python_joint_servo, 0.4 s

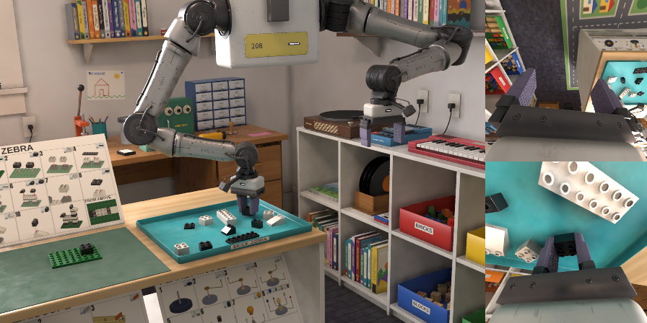R joints -1 36 -70 113 11 -79 -57, 150 -133 809, 0 0 -100, -78 -63 0, 30. L joints 67 48 -95 121 65 -80 76, 393 192 1039, 0 0 -100, 0 -100 0, 94. Torso joints 537. Base. Camera 1779 -664 1379, -93 29 -24, 31 95 -4
right.servo_j([-0.016, 0.626, -1.225, 1.978, 0.189, -1.377, -0.995])
right.gripper.move(0.030)
left.servo_j([1.162, 0.843, -1.654, 2.119, 1.131, -1.390, 1.328])
left.gripper.move(0.094)
torso.move(0.537)
base.move(0.000, 0.000, 0.000)

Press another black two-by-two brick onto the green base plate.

right.servo_j([-0.021, 0.762, -1.168, 2.138, 0.257, -1.412, -0.965])
right.gripper.move(0.000)
